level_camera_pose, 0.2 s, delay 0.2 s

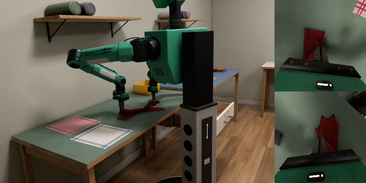R 101 523 1824, 0 100 0, 13 0 -99, 4. L -143 526 1660, 0 100 -1, -86 0 51, 4. Base. Camera 1387, -1 24 97, 100 6 0
R525631706500600500513500401004 L464632665500600499414500551004 B500500500

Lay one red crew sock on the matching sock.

R530641699500600500513500401005 L469641658500600499414500551006
